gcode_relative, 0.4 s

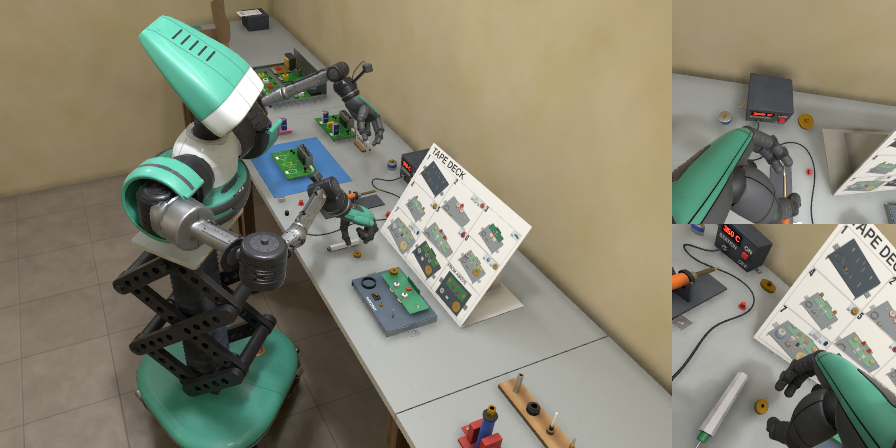R 424 107 66, -1 0 -100, 74 67 -1, 32, tips 15 23 124, 24 70 125, 6 70 125, -10 40 66, -21 39 60. L 364 425 199, 33 -72 -61, -53 -67 51, 32, tips 15 -24 124, 24 -70 125, 6 -70 125, -10 -40 66, -21 -39 60. Base. Camera 782 -1163 1096, -25 76 -60, 95 32 2

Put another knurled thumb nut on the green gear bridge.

T1 G91 G1 X1.1 Y6.8 Z-30.7 A0.0 B0.0 C0.0 S32.2
T2 G91 G1 X0.0 Y0.0 Z0.0 A0.0 B0.0 C0.0 S31.5
